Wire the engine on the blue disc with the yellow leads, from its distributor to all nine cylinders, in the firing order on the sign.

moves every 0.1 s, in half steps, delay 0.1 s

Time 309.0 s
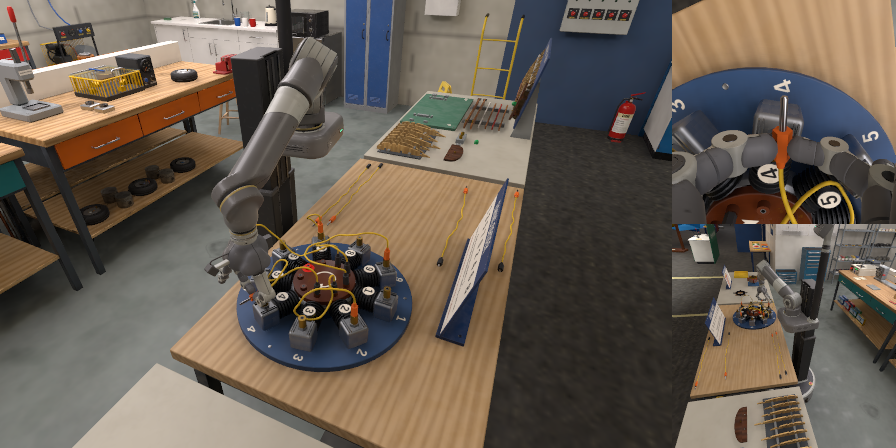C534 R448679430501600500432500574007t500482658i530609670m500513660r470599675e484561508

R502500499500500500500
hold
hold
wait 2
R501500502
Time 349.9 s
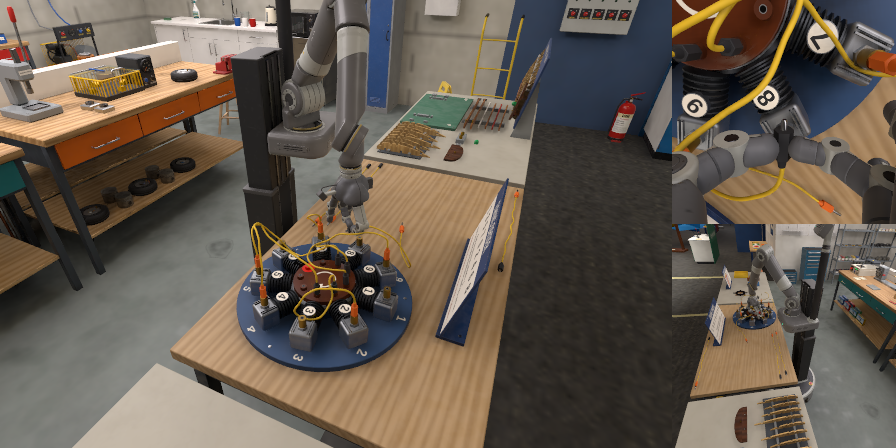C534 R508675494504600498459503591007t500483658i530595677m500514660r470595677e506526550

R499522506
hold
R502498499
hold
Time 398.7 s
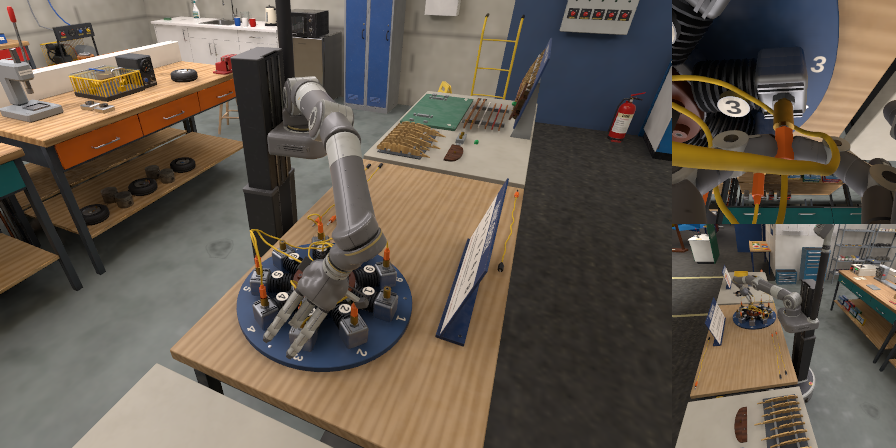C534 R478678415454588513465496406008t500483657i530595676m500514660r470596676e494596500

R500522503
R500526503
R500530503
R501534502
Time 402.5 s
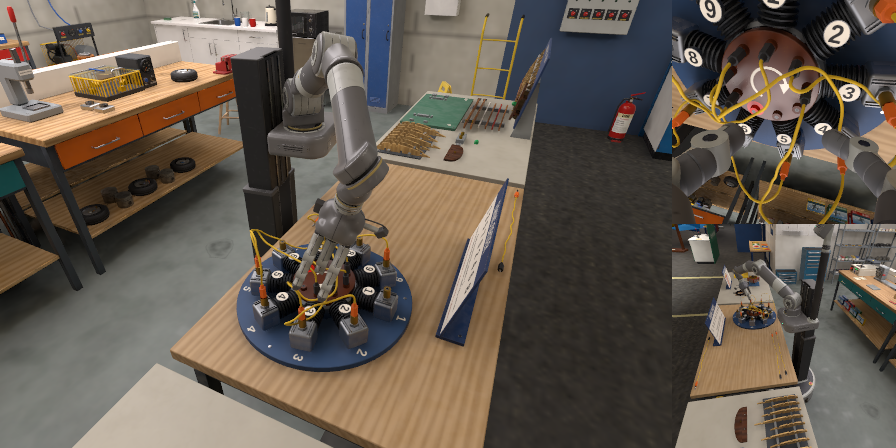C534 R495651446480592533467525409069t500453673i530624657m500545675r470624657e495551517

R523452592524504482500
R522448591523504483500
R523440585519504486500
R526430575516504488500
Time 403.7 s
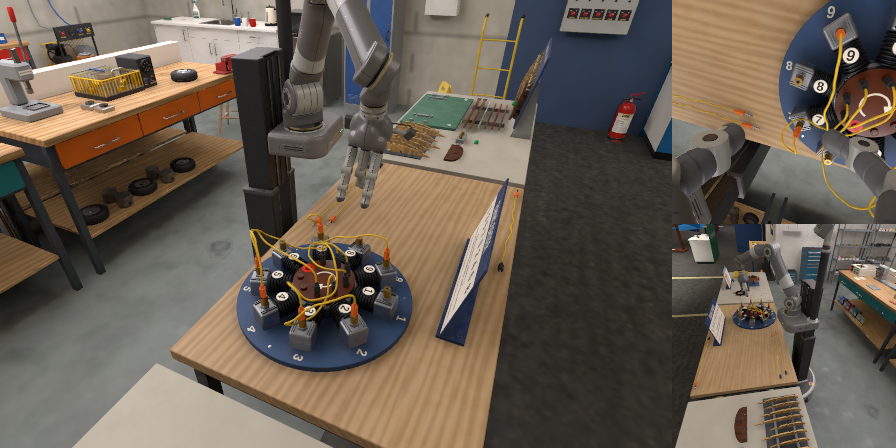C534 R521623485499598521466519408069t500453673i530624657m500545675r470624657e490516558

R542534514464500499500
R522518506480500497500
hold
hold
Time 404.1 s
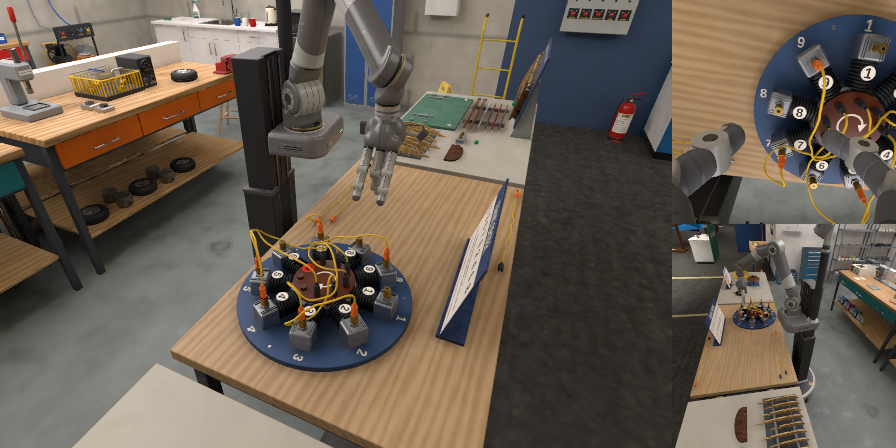C534 R528629487500600500465500406069t500453673i530624657m500545675r470624657e489514565

R498500501500500500500
hold
B503500501
B514500504
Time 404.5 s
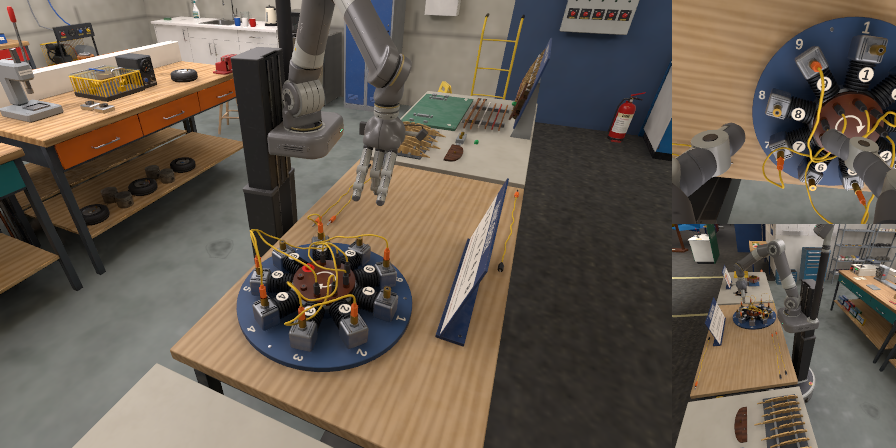C534 R528629487500600500465500406069t500453673i530624657m500545675r470624657e490513565

B529500509
B541501515
B544501516
B538501512
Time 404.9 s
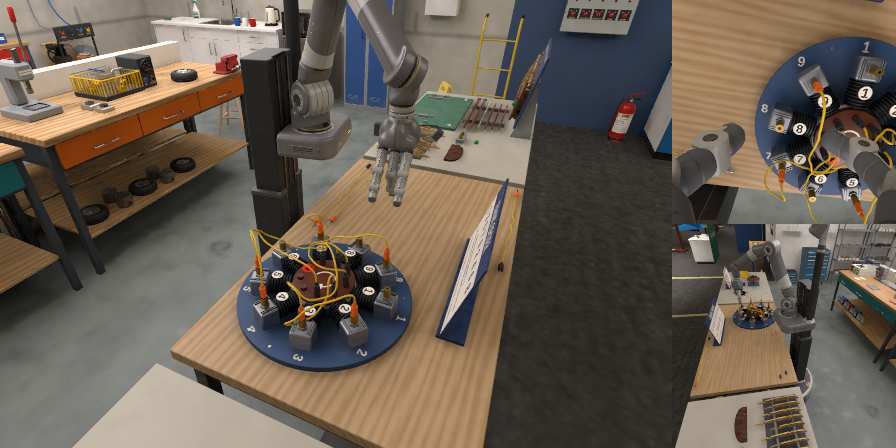C534 R545629485500600501468501405069t500453673i530624657m500545675r470624657e506514562

B523500507
hold
hold
hold
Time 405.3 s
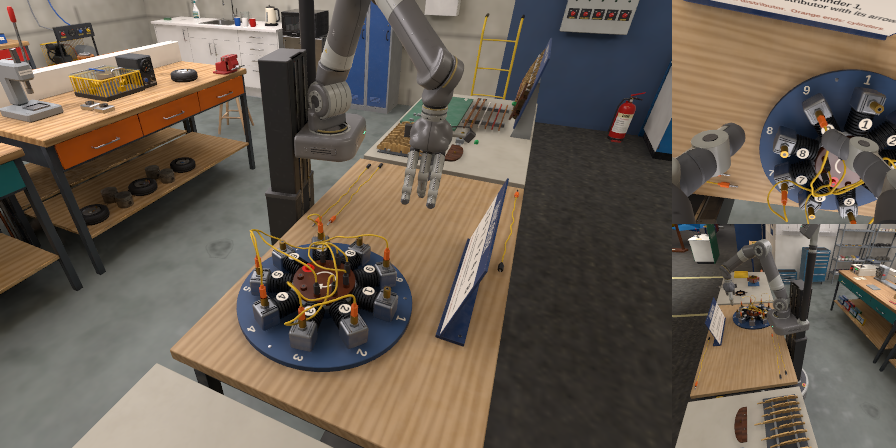C534 R555629485500600500470500405069t500453673i530624657m500545675r470624657e512514561

hold
hold
hold
hold
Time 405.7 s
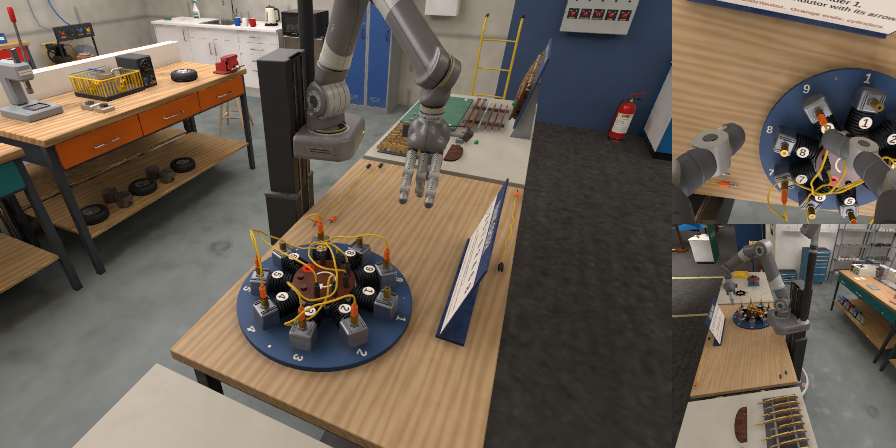C534 R554629485500600500470500405069t500453673i530624657m500545675r470624657e512514561

hold
hold
R508482516500496500500t500505493m500492488
R521468534500490500500t500511488m500488485
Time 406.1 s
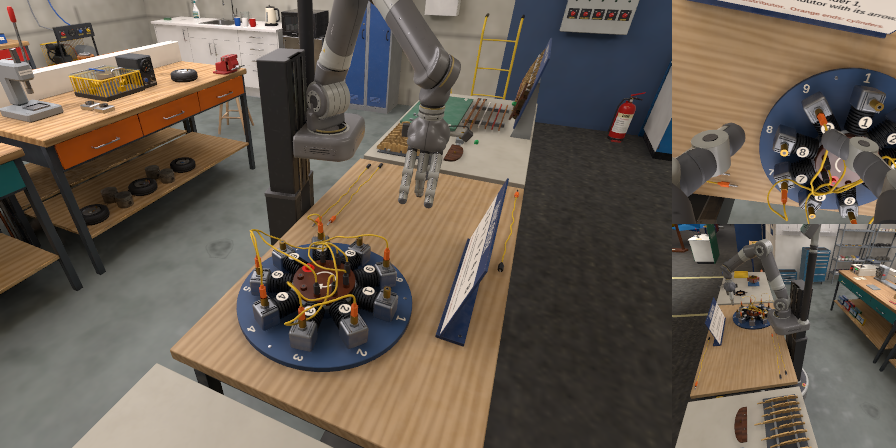C534 R554629485500600501470501405068t500453673i530624657m500544675r470624657e511513562

R535482560500484500500t500512486m500489487
R549506580500478500500t500509490m500490494
R553524587498474501500m500491498
R554532589498474501500t500503498m500495500
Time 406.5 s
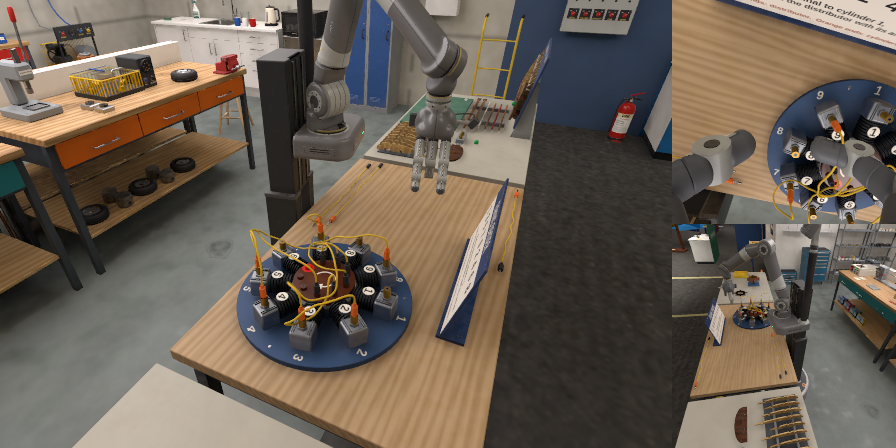C534 R563627499500600500484500401040t500467659i530625657m500530660r470624657e509511569

R553536587500476500500t500502500m500495500
R552536585502476499500t500505502
R552536585500476500500t500503501m500499500
R552536585500476500500t500508498i500497502m500491496r500497503
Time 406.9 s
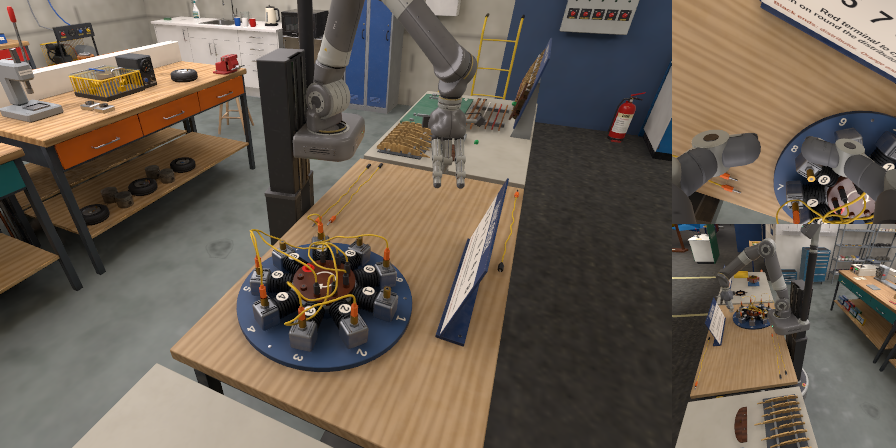C534 R575635519500600499503499400030t500471658i530624657m500524660r470624657e512511572

R555536586499476498500t500503500i500501500m500499500r500501500
R558536584501474497500t500505498i500499501m500491496r500498502
R560536580502474499500t500512495i500495504m500482491r500495504
R563536576500476500500t500501501i500501499m500503502r500501499
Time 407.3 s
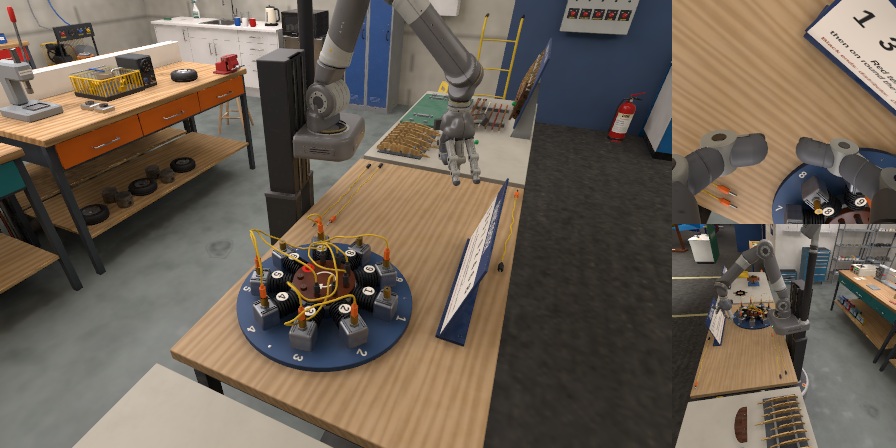C534 R587643538500600499522499403018t500476657i530624658m500517657r470623659e519513574

R567538575499476498500t500498502i500502498
R569538574501476497500m500513506r500508493
R571536570502476499500r500505496
R573536567500474500500r500502498
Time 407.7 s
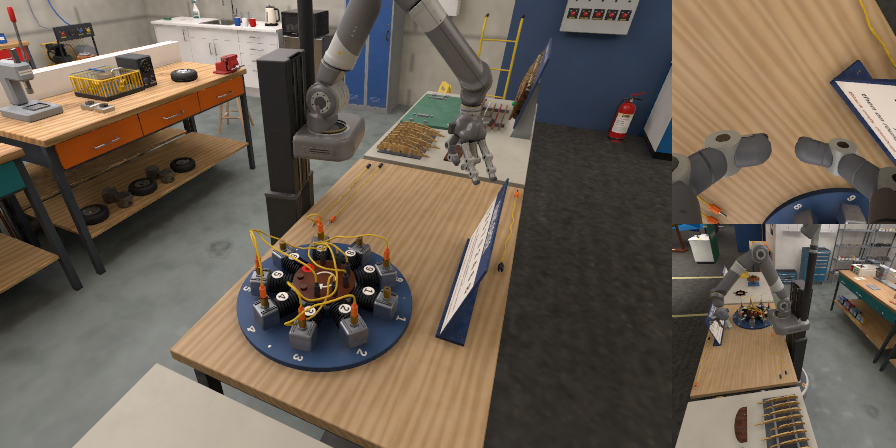C534 R602651554500600499540499408022t500476658i530624657m500521660r470624658e532518574

R577538564499474498500
R578536563501476497500
R580536559501476497500
R583536556499474498500e564546503
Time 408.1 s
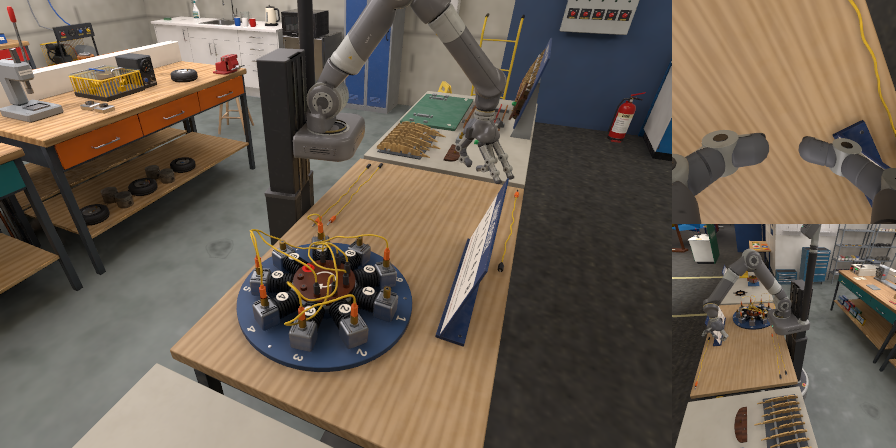C534 R619659569500600498557499418024t500475658i530624657m500522660r470625657e547527576

R584536554499474498500
R585536549501476497500
R587536548501476497500
R589536547499476496500
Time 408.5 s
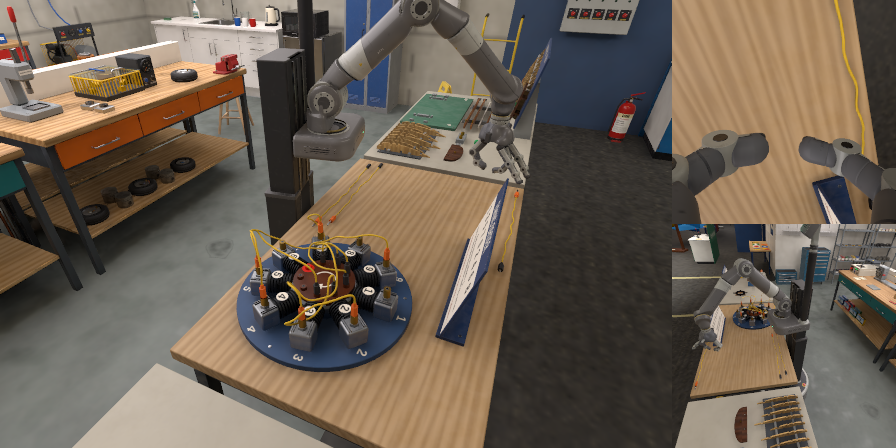C534 R638668581501600498572498431024t500475658i530624657m500522660r470625657e562540578

R587536548501476497500
R587536548499476498500
R588538545499476498500
R584542543501478497500
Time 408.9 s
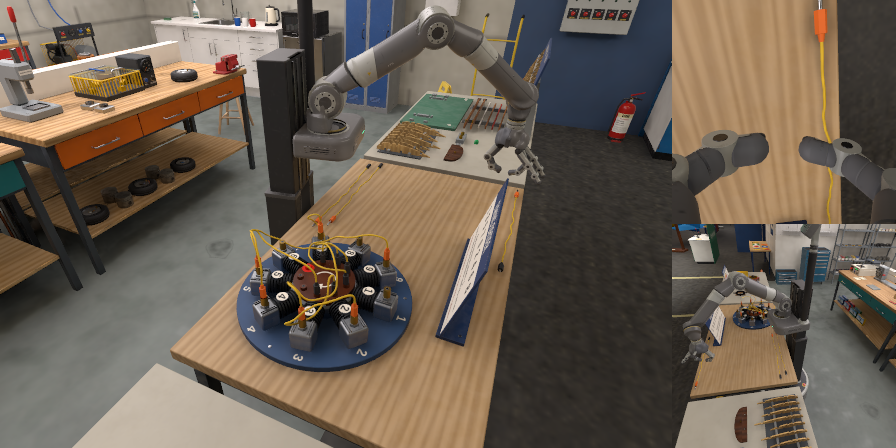C534 R658676592501600498584498446024t500475658i530624657m500522660r470625657e575558583

R578550537499482496500
R569554531499484496500
R550552522501488497500
R533546509
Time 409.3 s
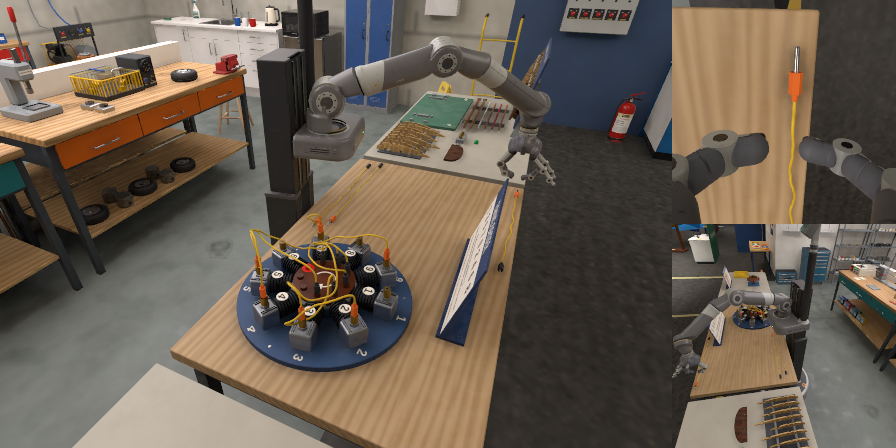C534 R674687600502600498591497458024t500475658i530624657m500522660r470625657e584580589

R514526500501498497500
hold
hold
hold
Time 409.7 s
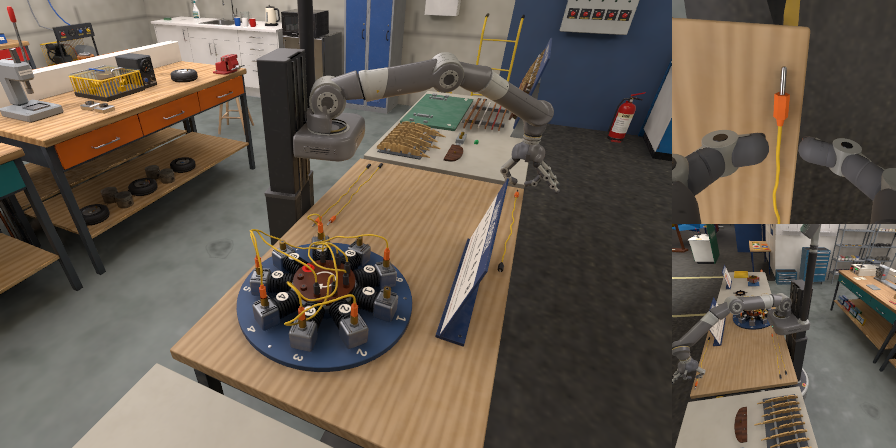C534 R677692601503600499591497459024t500475658i530624657m500522660r470625657e585584589

R503514505
R507530510500502500500
R506544513
R509548513499502498500
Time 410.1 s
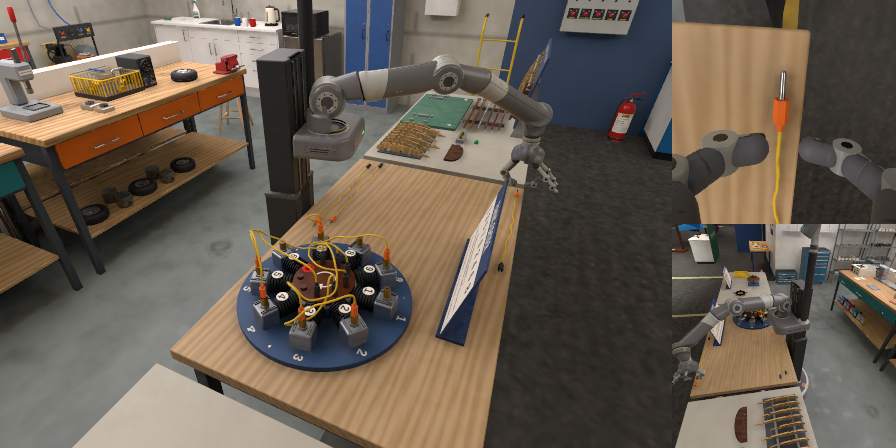C534 R678696602503600499591497459024t500475658i530624657m500522660r470625657e586590591

R505544511
R503536508
R502524503
R502516499
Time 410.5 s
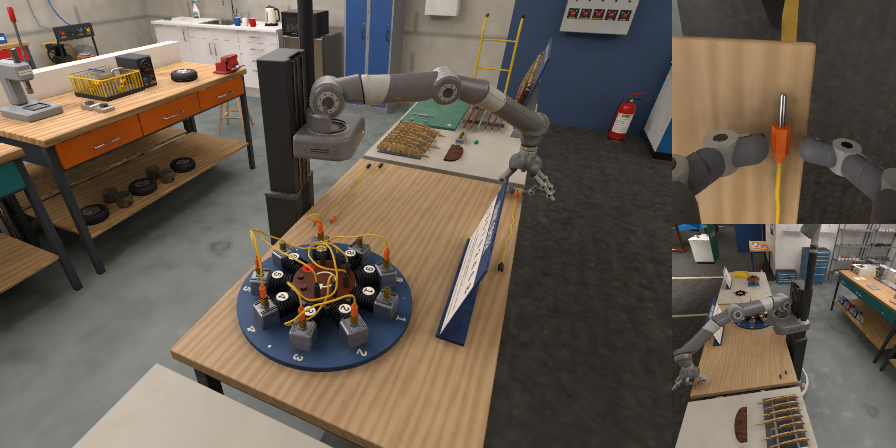C534 R679705604503600498591496458024t500475658i530624657m500522660r470625657e586598593

hold
hold
R500500500500502500500
R500500500t500505500m500496500
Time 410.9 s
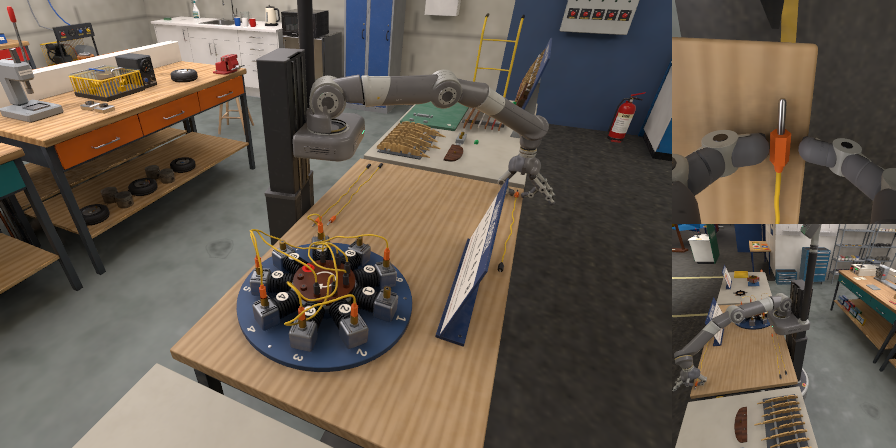C534 R679707604503600498591496458024t500475658i530624657m500522660r470625657e586598593

Rt500506500m500495500
Rm500495500
Rt500504500m500495500
Rm500495500
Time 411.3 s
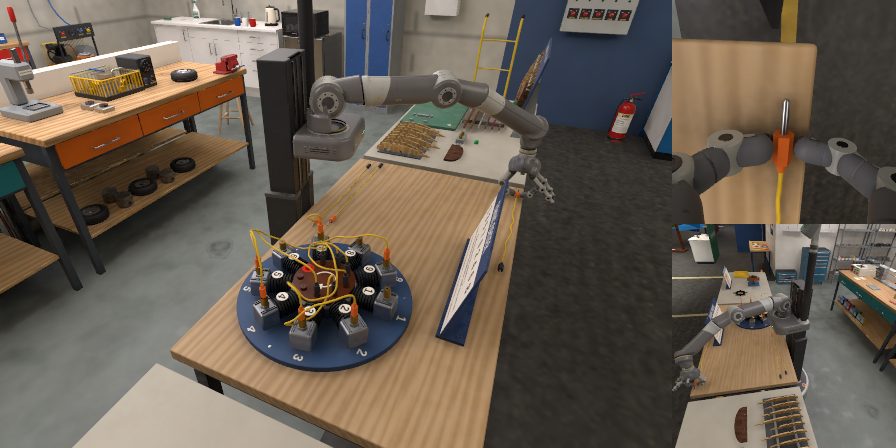C534 R679707604503600498590496457014t500480658i530624657m500518660r470625657e586598593

Rt500498500m500499500
Rt500500499i500498502m500497498r500498502
Rt500501498i500496504m500496497r500494505
Rt500503499i500494505m500495498r500493506
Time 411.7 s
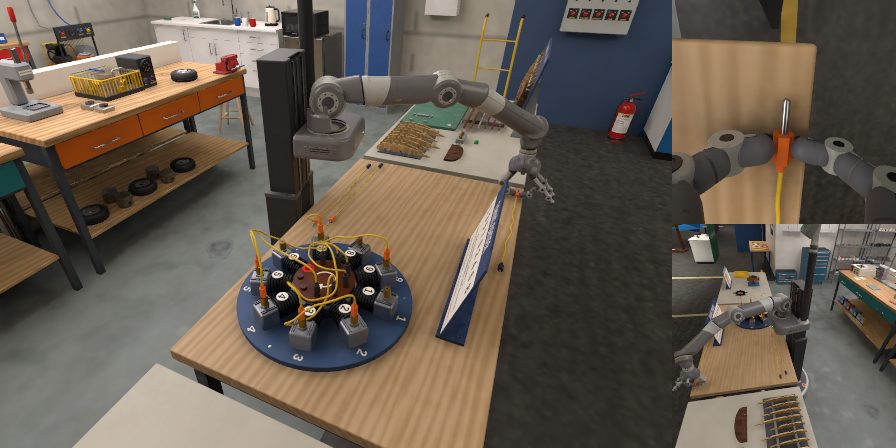C534 R679707604503600498590496457012t500480657i530623658m500516660r470623659e586598593

Rt500503499i500492506
Ri500492506r500494505
Ri500494505
Rt500503499i500495504
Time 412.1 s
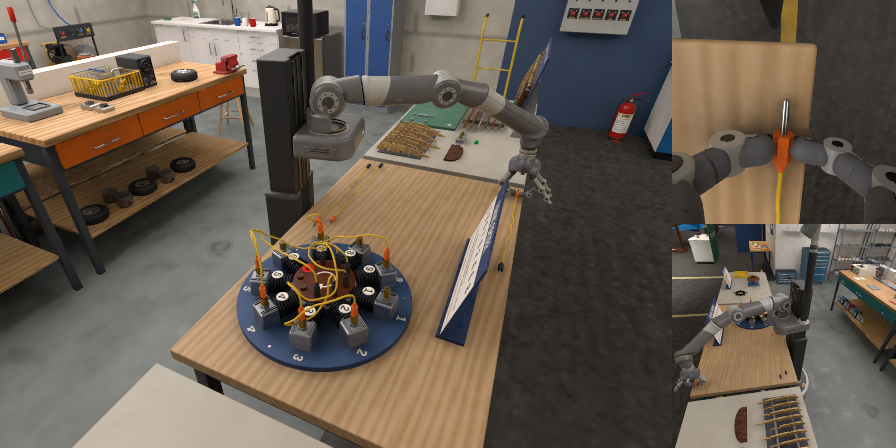C534 R679707604503600498590496457011t500481657i530614665m500515660r470616665e586598593

Rm500495498r500499500
R500496500
R500486500
R497460499r500497502
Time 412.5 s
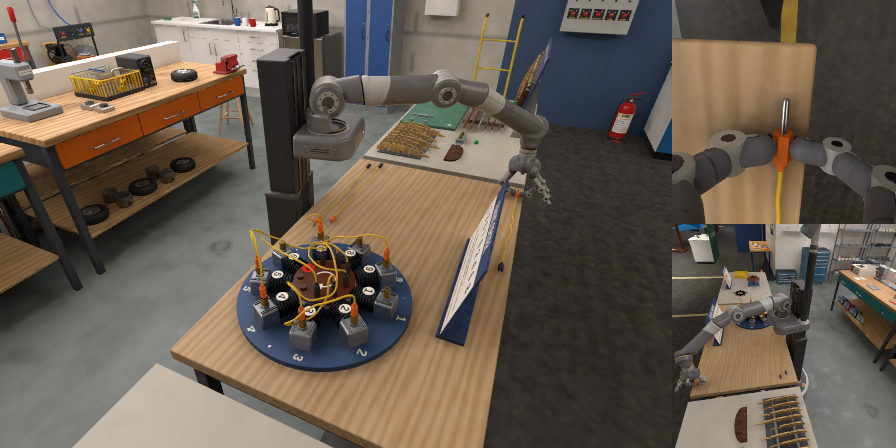C534 R679705604503600498590496457008t500482657i530611667m500513659r470614665e586597593

R496434501t500503499i500499500r500496503
R492416503i500497501m500496498r500495504
R491410504t500504498i500496502m500495498r500494503
R488406503501502502500t500505498i500495503m500494497r500495503
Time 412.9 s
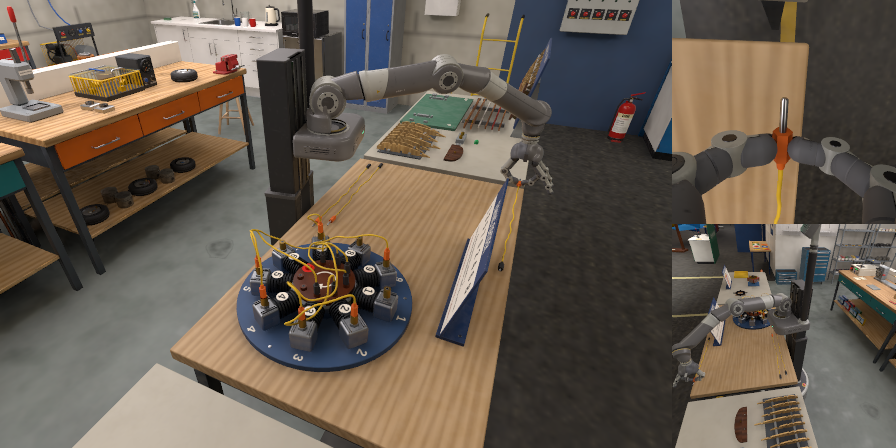C534 R677688605504600498590496457008t500482657i530608669m500513659r470609669e584582592

R483402504i500495503m500493497r500495503
R482400505501504504500t500506497i500494504m500492496r500494504e477438491
R480398506501504504500i500493504m500491496r500493504e477442494
R482398505501504504500i500493504r500494503
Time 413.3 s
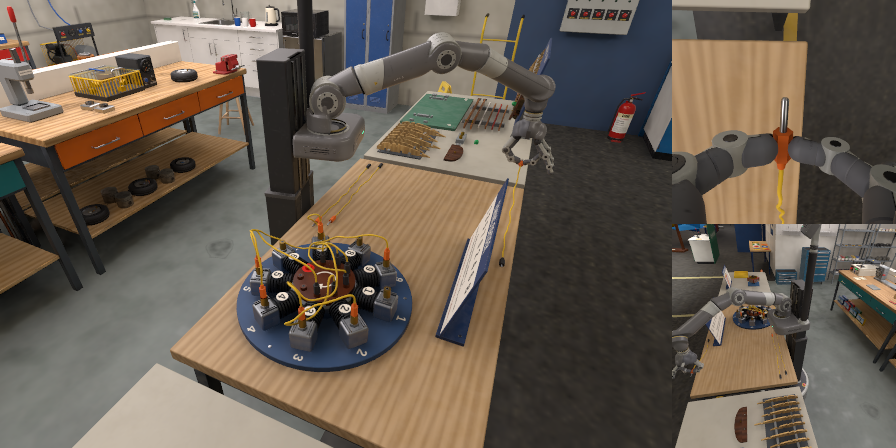C534 R673666606503600499589497455007t500483657i530602673m500514660r470602673e579566591

R479396504501506504500i500494503r500496502
R475396502501510502500i500496502r500496502
R473398499501514502500
R467400493501518504500
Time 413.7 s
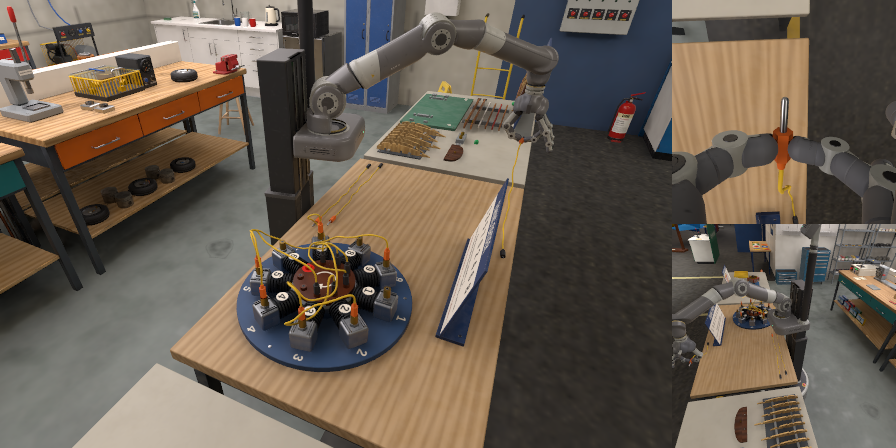C534 R668643606502600500586498448007t500483658i530596676m500513660r470597676e572552591

R461400488501524504500
R455402482501532502500i500498500r500498500
R447406475501538502500
R441410469499544503500
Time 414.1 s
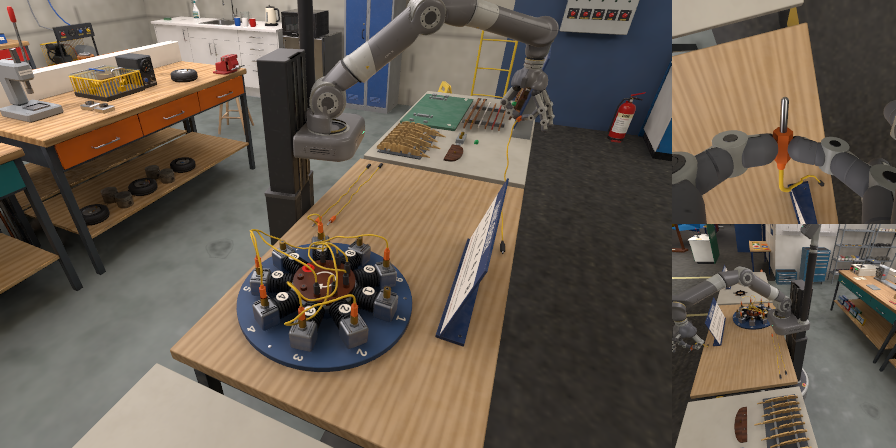C534 R658622602501600500571499430007t500483658i530594676m500513660r470594676e561538590

R440416463499552503500
R436422458501558502500
R433430451501562502500
R436442447499564503500
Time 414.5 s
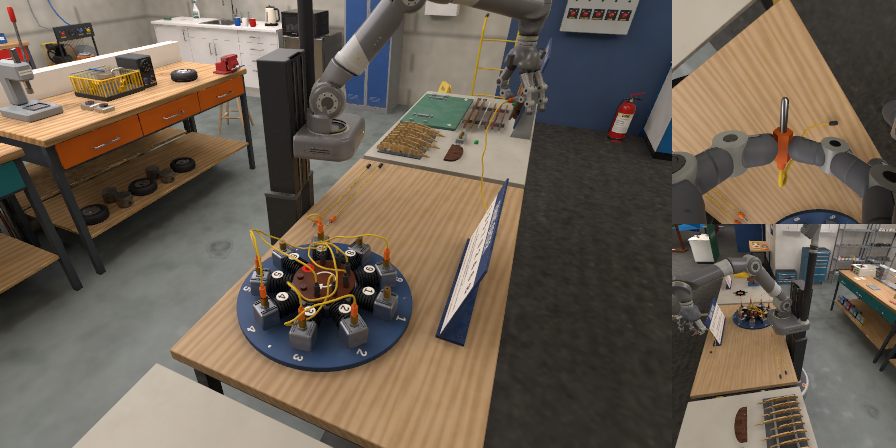C534 R644605593501600501536500407007t500483658i530594676m500513660r470594676e545525588

R438454447499564503500
R440464446499564503500
R441468443498564501500
R442474445498564501500
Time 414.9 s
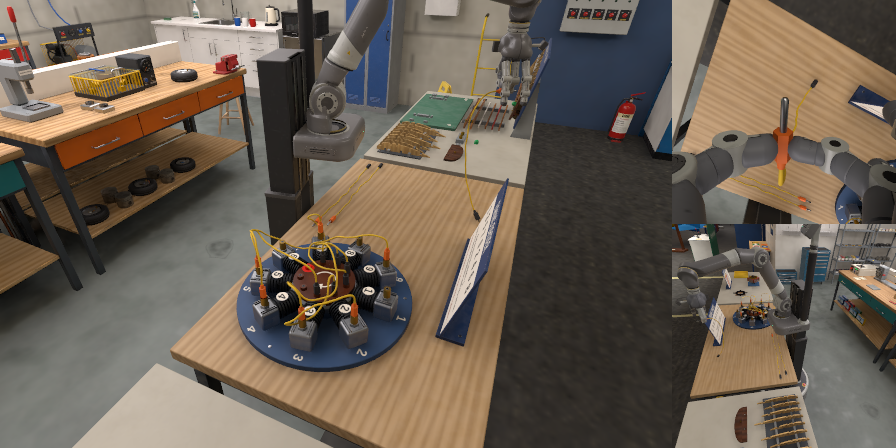C534 R631596581501600500487500401007t500483658i530594676m500513660r470594676e532517587

R443478447501564502500
R445482446501564502500
R445482443499564503500
R443480444499564503500
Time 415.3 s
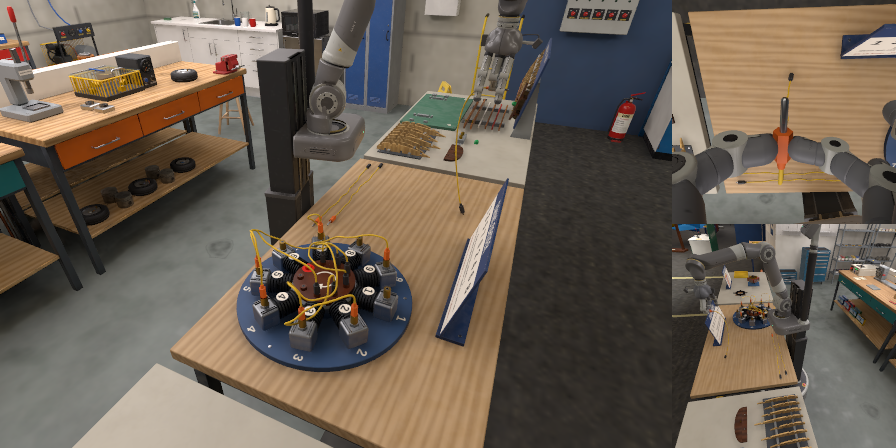C534 R618591569501600500441501419007t500483658i530594676m500513660r470594676e521512586

R446480447498562501500
R455484453498552501500
R464488464501540502500
R482494481501522502500
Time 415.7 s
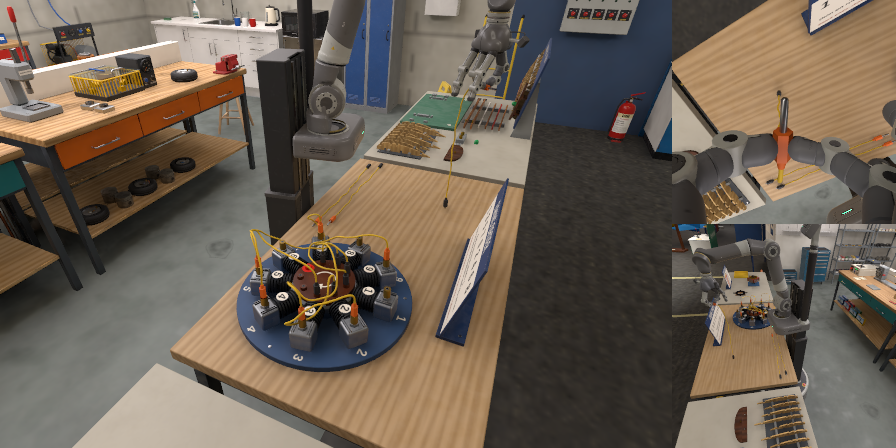C534 R608588559501600500414501449007t500483658i530594676m500513660r470594676e512510585

hold
R501500502498500501500
hold
hold
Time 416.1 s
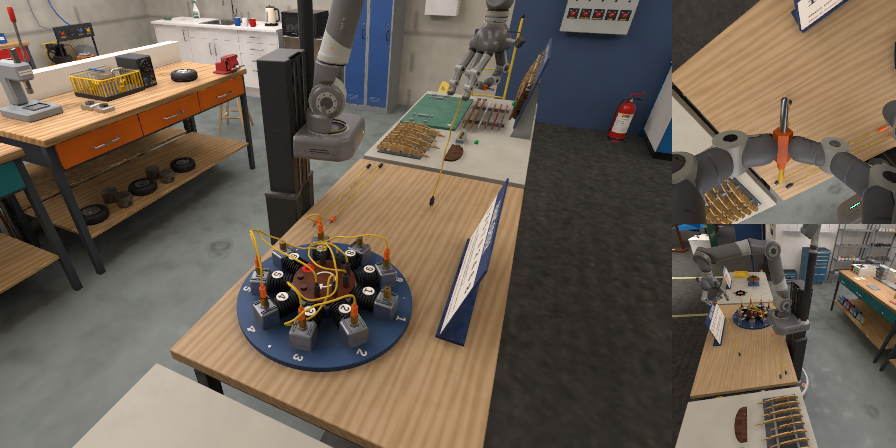C534 R607587558500600500412500452007t500483658i530594676m500513660r470594676e512510585

hold
hold
hold
hold
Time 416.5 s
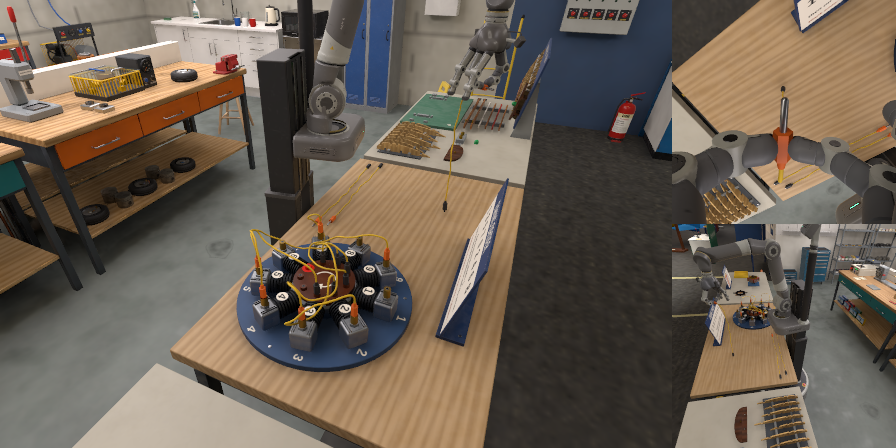C534 R607587558500600500412500452007t500483658i530594676m500513660r470594676e512510585

hold
hold
hold
hold
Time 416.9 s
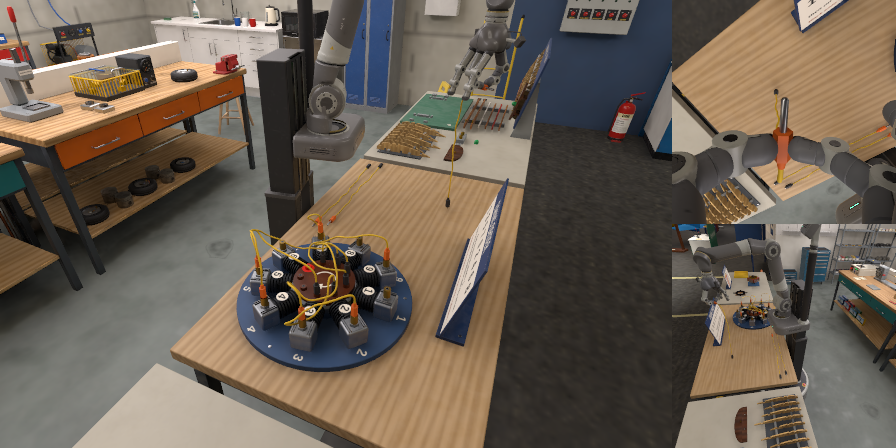C534 R607587558500600500412500452007t500483658i530594676m500513660r470594676e512510585

hold
hold
hold
hold
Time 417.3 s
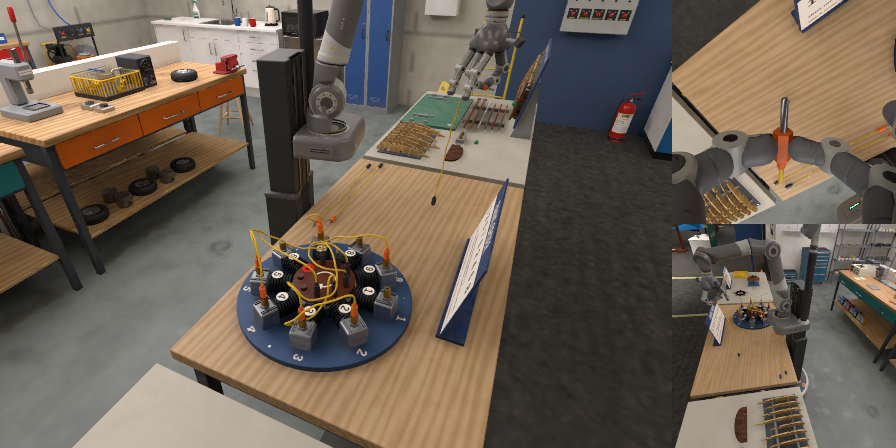C534 R607587558500600500412500452007t500483658i530594676m500513660r470594676e512510585

hold
hold
hold
hold
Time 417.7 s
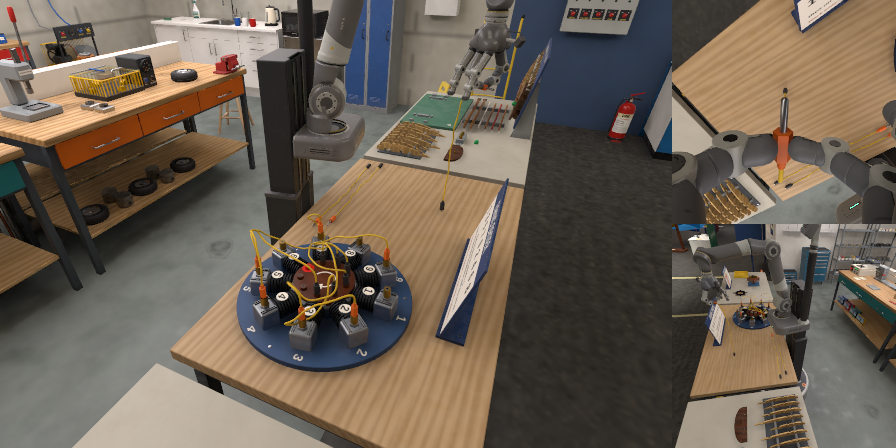C534 R607587558500600500412500452007t500483658i530594676m500513660r470594676e512510585

hold
hold
hold
hold
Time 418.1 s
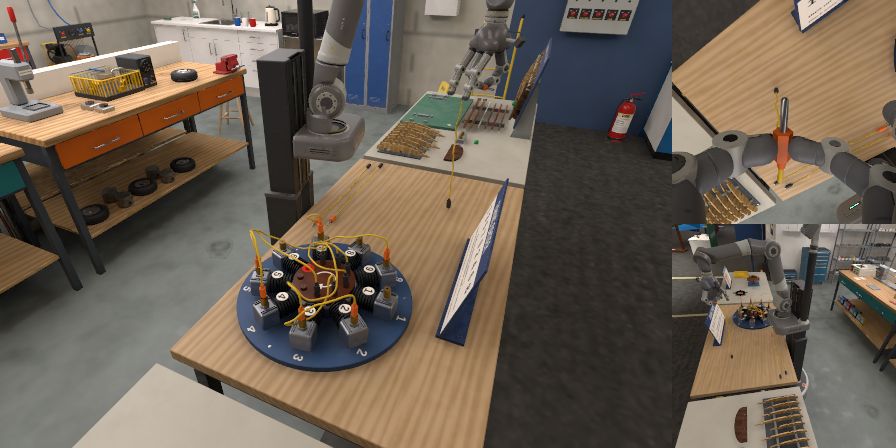C534 R607587558500600500412500452007t500483658i530594676m500513660r470594676e512510585

hold
hold
hold
hold
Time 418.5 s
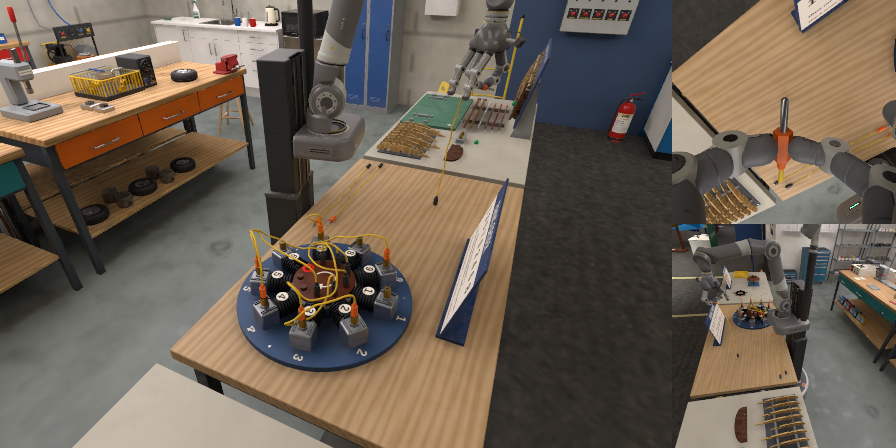C534 R607587558500600500412500452007t500483658i530594676m500513660r470594676e512510585

hold
hold
hold
hold
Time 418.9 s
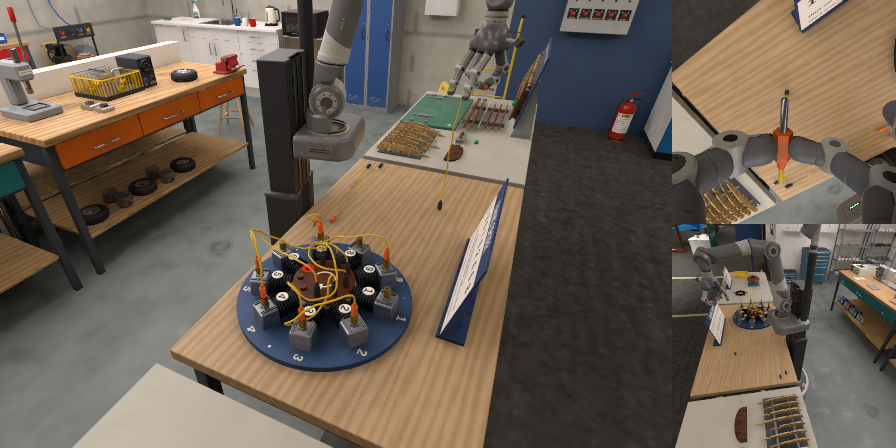C534 R607587558500600500412500452007t500483658i530594676m500513660r470594676e512510585

hold
hold
hold
hold
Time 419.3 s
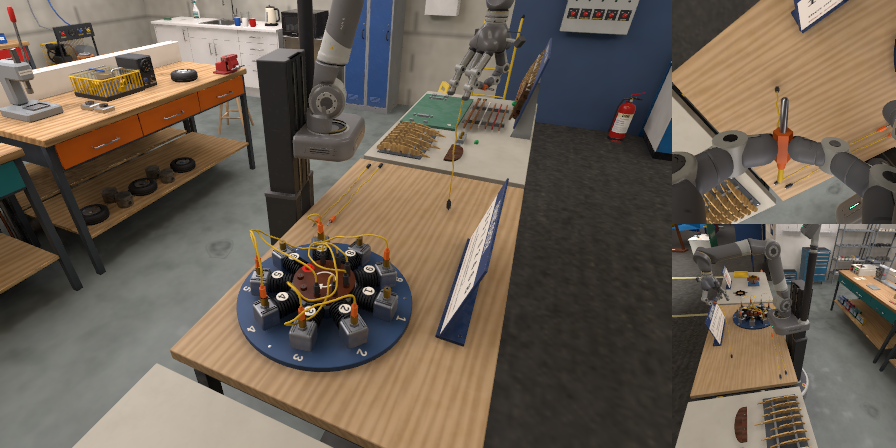C534 R607587558500600500412500452007t500483658i530594676m500513660r470594676e512510585

hold
hold
hold
hold
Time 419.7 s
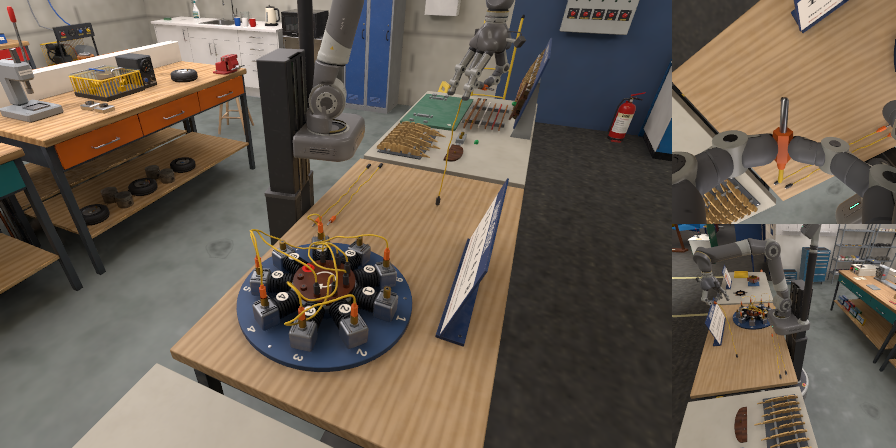C534 R607587558500600500412500452007t500483658i530594676m500513660r470594676e512510585

hold
hold
hold
hold
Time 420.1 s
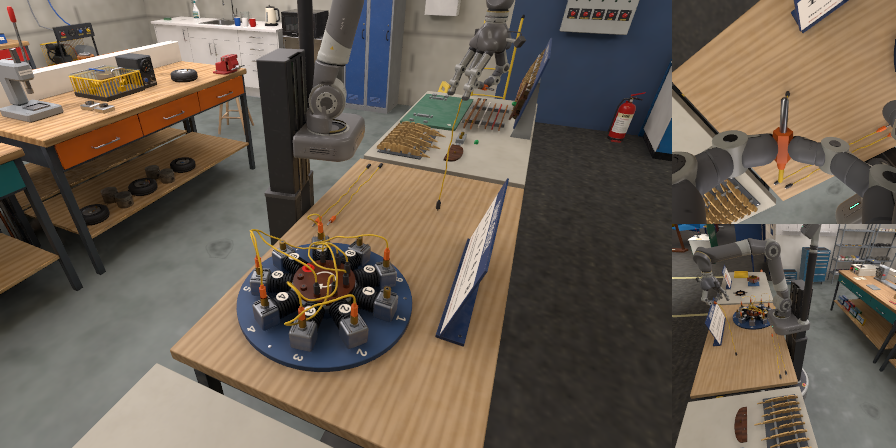C534 R607587558500600500412500452007t500483658i530594676m500513660r470594676e512510585

R476500485499516506500
R450500468495534511500
R427500455494548516500
R413500449496558519500
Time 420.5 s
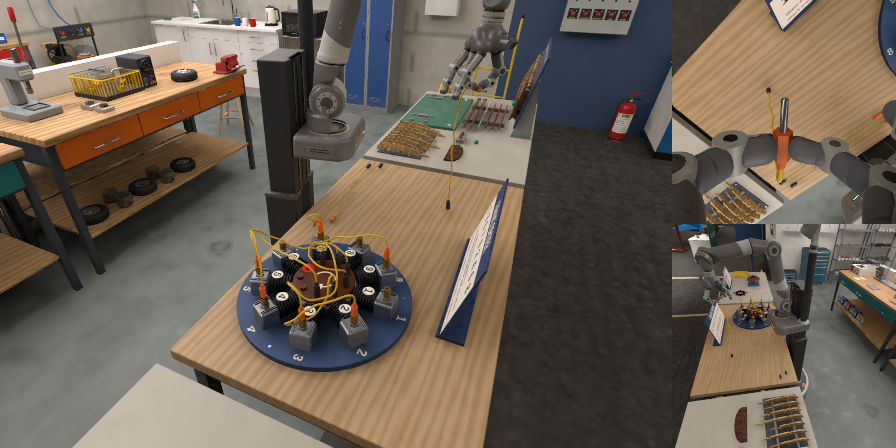C534 R597588552493600498404493473007t500483658i530594676m500513660r470594676e509509585

R408502446498564523500
R407502444499564524500
R409502443501564523500
R407502444504564524500
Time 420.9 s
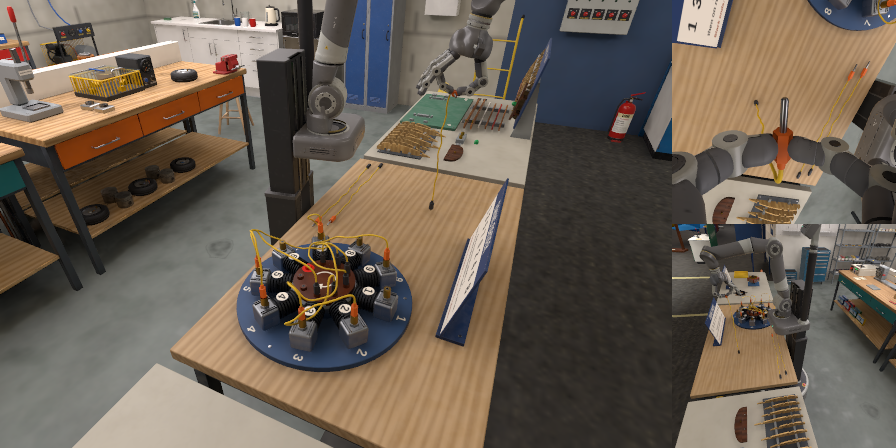C534 R577588540477597505405477521007t500483658i530594676m500513660r470594676e506508583

R405504441508564523500
R404508442511562519500
R401516441510556515500
R399524445508548509500
